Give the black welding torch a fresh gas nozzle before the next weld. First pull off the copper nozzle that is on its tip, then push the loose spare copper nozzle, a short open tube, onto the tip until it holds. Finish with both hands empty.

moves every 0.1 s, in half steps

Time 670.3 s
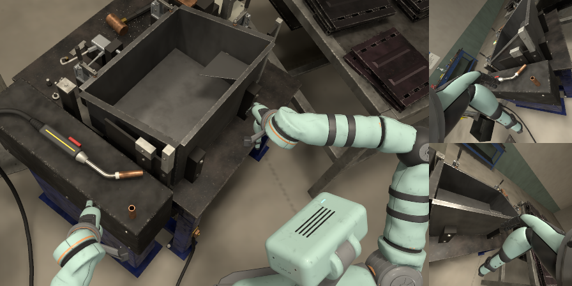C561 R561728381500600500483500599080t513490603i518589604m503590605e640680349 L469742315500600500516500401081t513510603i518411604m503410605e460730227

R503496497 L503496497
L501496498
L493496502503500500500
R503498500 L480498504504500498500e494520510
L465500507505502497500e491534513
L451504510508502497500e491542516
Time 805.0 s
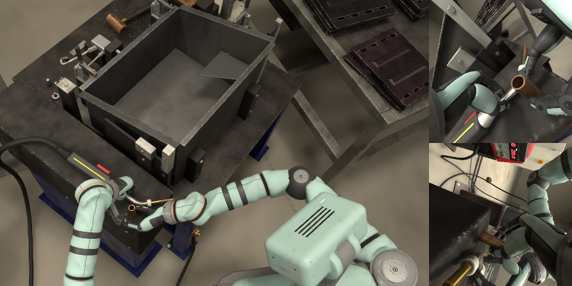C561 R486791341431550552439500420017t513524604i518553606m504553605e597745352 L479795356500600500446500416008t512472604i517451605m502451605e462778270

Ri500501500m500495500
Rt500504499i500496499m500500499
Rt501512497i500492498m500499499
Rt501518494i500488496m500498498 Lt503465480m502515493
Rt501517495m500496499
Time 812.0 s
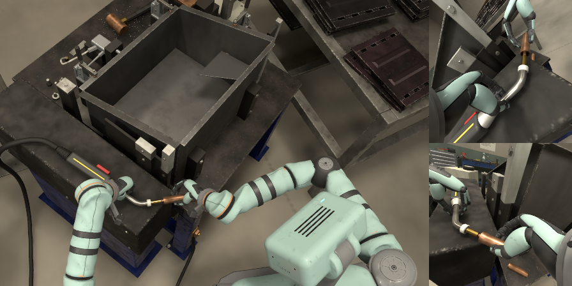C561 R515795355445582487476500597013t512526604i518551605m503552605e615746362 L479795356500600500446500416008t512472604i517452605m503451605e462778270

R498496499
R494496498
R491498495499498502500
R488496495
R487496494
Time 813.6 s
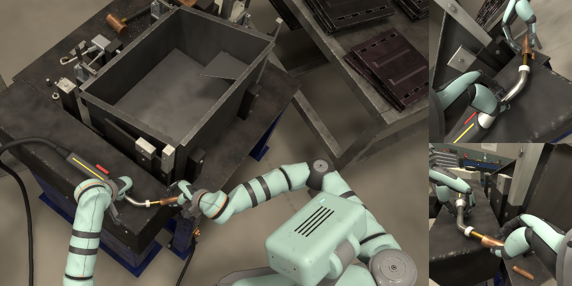C561 R511795354445582486475500597012t512525604i518549605m503551605e611747360 L478795356500600500446500416008t513473604i518453605m504452605e462778270

R511496502t508518494
R513496501
R510496501t504516495i499492497e503494503
R507496501
Rt500515495i499490496
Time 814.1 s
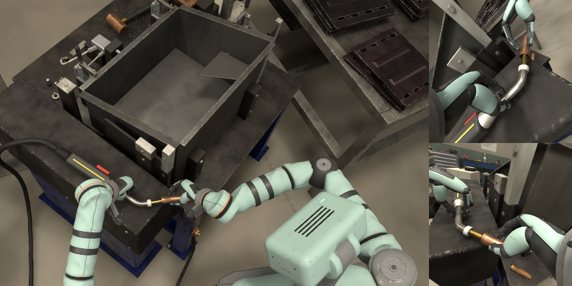C561 R513795355444582486475500597011t517526604i518551605m503551605e613747361 L479795356500600500446500416008t513473604i518452605m504452605e462778270

hold
hold
R504498498500496503500
R506496500499490507500
R507496501499486510500
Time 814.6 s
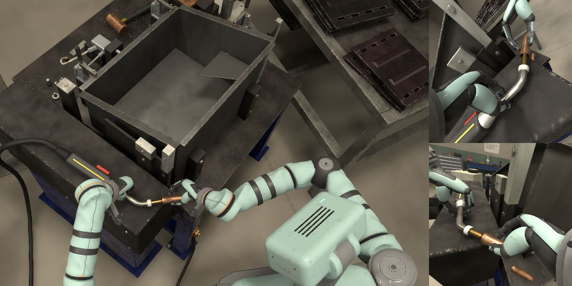C561 R514795355442580483471500596011t516526604i518551605m503551605e615747362 L479795356500600500446500416008t513473604i518452605m504452605e462778270

R507496501499486510500t499515495
R506496500498492506500
R501496498
hold
hold
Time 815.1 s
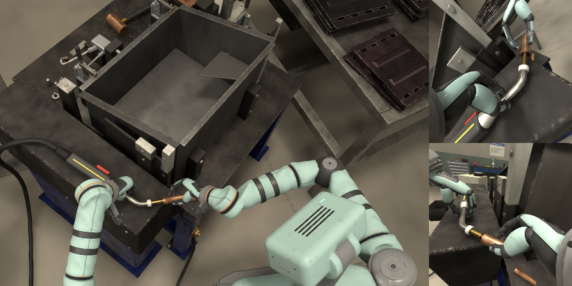C561 R514795355441578479466500594011t514526604i518550605m503551605e618748363 L479795356500600500446500416008t513473604i518452605m504452605e462778270

hold
R501496498500500503500
R501496498499500504500
R500496497499500504500
R497496497499500504500
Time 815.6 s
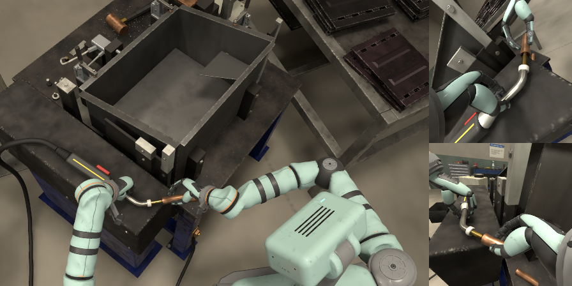C561 R513794355439576478466499594011t514526604i518550605m503551605e619749363 L479795356500600500446500416008t513473604i518452605m504452605e462778270

R495496496
R495496496
hold
R500496497
Rt499515495i499491497
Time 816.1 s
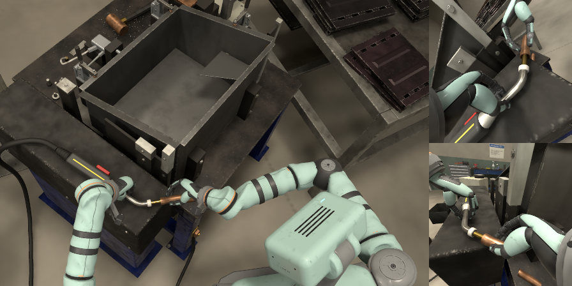C561 R512794355438575478466499594011t514526604i518550605m503551605e618750362 L479795356500600500446500416008t513473604i518452605m504452605e462778270

hold
hold
R497496497
R493496496
R491496495
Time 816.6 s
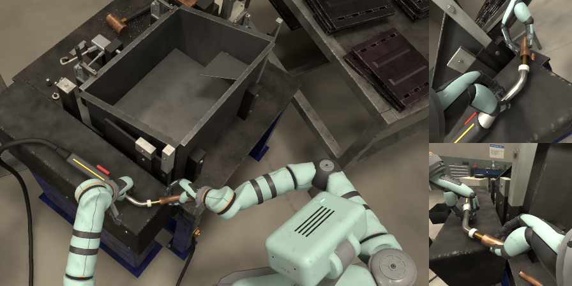C561 R511794355438575478466499594012t512526604i517550605m503552605e617750362 L478795356500600500446500416008t513473604i518453605m504452605e462778270

R490496494
R488496495
R488498495e486496495
hold
hold
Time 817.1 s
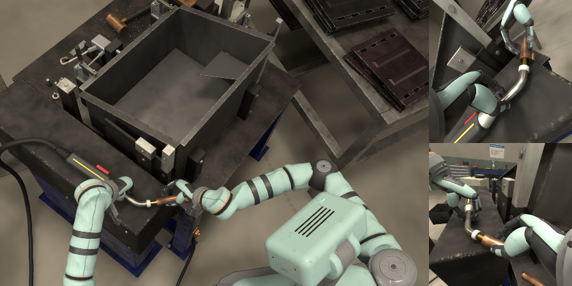C561 R509794354438575478466499594013t512525604i517550605m503551604e614750361 L478795356500600500446500416008t513473604i518453605m504452605e462778270

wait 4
Rt502511496i500494498m501496498
Rt501503499i500498499m500499499
Rt500499500i500501500m500501500
Rt500499500i500502500m500502500
Rt500499500i500502500m500502500
Rt500498500i500503500m500503500
Rt500494500i500508500m500506500
Rt501492500i500512500m500508501
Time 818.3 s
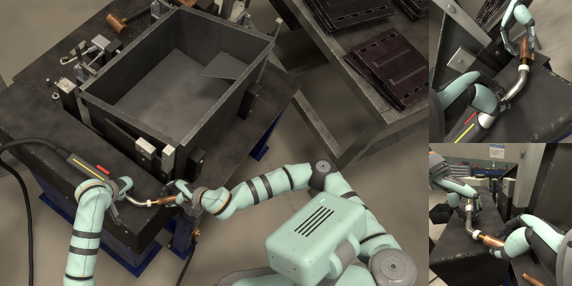C561 R508794354438575478466499594020t512522604i517554605m503555604e614750361 L478795356500600500446500416008t513473604i518453605m504452605e462778270

Rt501494500i500509500m500507501
Ri500504500
hold
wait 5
R504496498
R511496499503502497500
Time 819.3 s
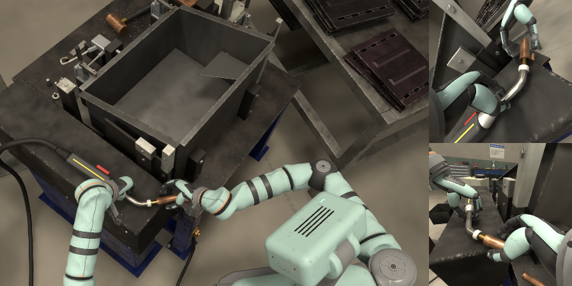C561 R508794354438575478466499594034t513516604i518563605m503562605e614750361 L478795356500600500446500416008t513473604i518452605m504452605e462778270

R523496501502506491500
R537496506503508487500 Lt507463479
R547498507506510481500
R550498506506510478500e508470509
R547498507504510480500e508470509
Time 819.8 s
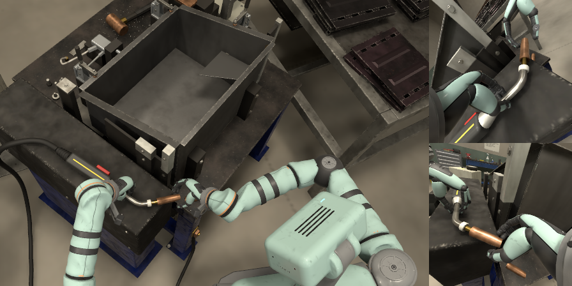C561 R518795356448584486473500596034t513516604i518563605m503562605e617745363 L479795356500600500446500416008t514473604i518452605m504452605e462778270

R537498506503508484500e506480505
R524496503504504490500
hold
hold
Rt500501500m500499500
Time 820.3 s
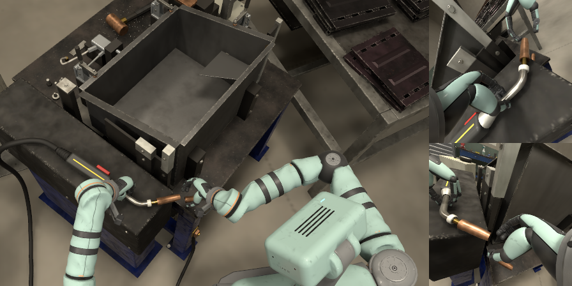C561 R524795357454588489477500597034t513516604i518563605m503562605e618742364 L479795356500600500446500416008t514473604i518452605m504452605e462778270

Rt500505500i500496500m500495500
hold
Rt500505500m500495500
Rt500504500i500497500m500495500
Rt500504500i500497500m500495500
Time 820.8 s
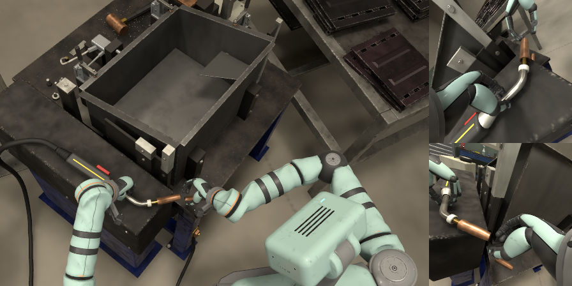C561 R524795357454588489477500597022t513522604i517558605m503555605e618742364 L479795356500600500446500416008t514473604i518452605m504452605e462778270

Rt500504500i500496500m500495500
Rt500504500m500495500
Rt500504500i500496500m500495500
Rt500504500m500495500
Rt500504500i500496500m500494500
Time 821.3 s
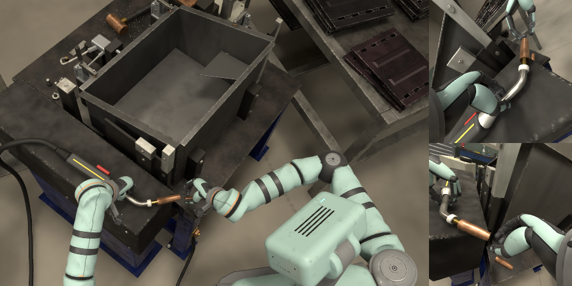C561 R524795357454588489477500597010t513527604i517553605m503548606e618742364 L479795356500600500446500416008t514473604i518452605m504452605e462778270

Rt500504500i500496500m500494500
Rt500504500i500496500m500495499
Rt500504500i500496500
Rt500504500i500496500m500498500
Rt500504500i500496500
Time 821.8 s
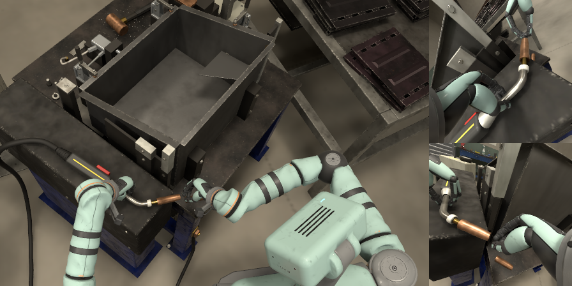C561 R524795357454588489477500597000t513533604i517547605m503542605e618742364 L479795356500600500446500416008t514473604i518452605m504452605e462778270

Rt500504500i500496500
Ri500496500
Rt500505498i500497499m500498499
Rt501518492i499489495m501494496
Rt504530483i498481489m501490494
